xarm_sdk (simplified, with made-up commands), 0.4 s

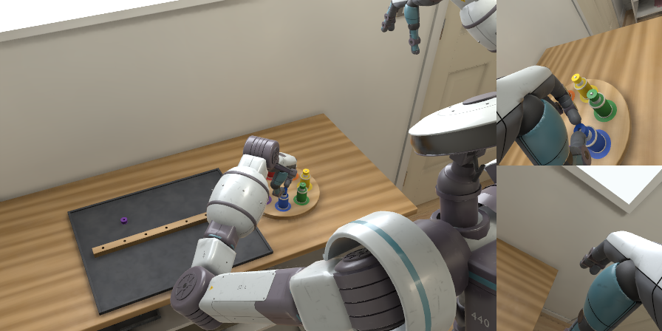R 695 -401 531, 0 0 -100, 99 -14 0, 119, tips 21 -14 152, 30 130 154, 6 130 155. L 714 -43 87, -1 -1 -100, -55 83 0, 4, tips 24 -40 133, 27 -73 136, 9 -54 81. Camera -356 694 1272, 66 -38 -64, -49 -87 1
right.set_servo_cartesian([694.7, -400.8, 530.8, 179.9, 0.0, 82.0])
right.set_gripper_position(850)
right.move_thumb(21.3, -13.6, 151.9)
right.move_index(29.9, 129.6, 153.6)
right.move_middle(5.8, 130.3, 154.5)
left.set_servo_cartesian([713.8, -43.0, 87.5, 180.0, -0.8, -146.5])
left.set_gripper_position(27)
left.move_thumb(24.4, -39.5, 133.3)
left.move_index(27.3, -73.2, 135.7)
left.move_middle(9.0, -54.3, 81.1)

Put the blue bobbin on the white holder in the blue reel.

right.set_servo_cartesian([694.7, -400.9, 530.8, 179.9, 0.0, 82.0])
right.move_thumb(21.2, -13.5, 151.9)
left.set_servo_cartesian([713.9, -42.9, 82.1, 180.0, -0.8, -146.4])
left.set_gripper_position(0)
left.move_thumb(25.0, -43.0, 132.0)
left.move_index(27.8, -69.9, 134.3)
left.move_middle(9.0, -54.3, 81.6)
